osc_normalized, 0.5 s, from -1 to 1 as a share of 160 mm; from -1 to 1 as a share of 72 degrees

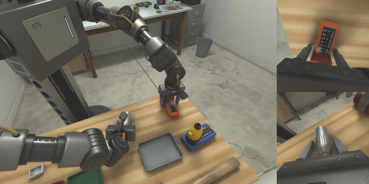R 508 -132 26, -30 77 -57, 93 36 -1, 62. L 664 59 23, 0 0 -100, -83 -56 0, 72. Camera 733 -404 554, -33 63 -70, 91 40 -7

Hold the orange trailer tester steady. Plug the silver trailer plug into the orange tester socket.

[-0.009, 0.013, -0.014, 0.000, 0.000, 0.000, -0.13, 0.000, 0.001, -0.022, 0.000, 0.000, 0.000, -0.31]
